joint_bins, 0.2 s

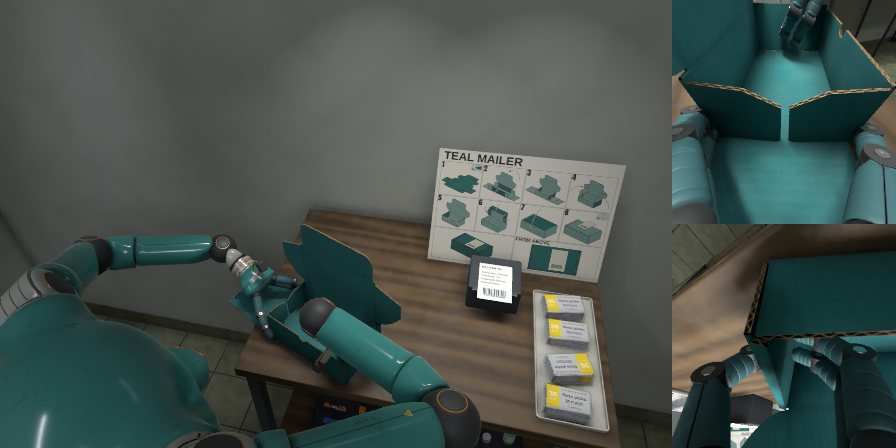R joints 84 51 -74 119 50 -86 -2, 479 -103 837, 42 -2 -91, -1 100 -3, 15, tips 0 -17 144, 12 17 145, -12 15 145. L joints 48 58 -45 92 129 -48 6, 476 106 822, 6 -91 -42, -100 -5 -3, 126, tips 0 77 144, 12 -74 146, -12 -73 147. Torso joints 443. Base. Camera -24 -545 1791, 55 52 -65, 66 -75 -6

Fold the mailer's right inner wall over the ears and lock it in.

128 128 128 128 128 128 128 1 128 131 127 128 126 128 128 127 128 128 128 128 128 128 128 128 240 128 128 128 128 128 128 128 128 128 128 128 128 128
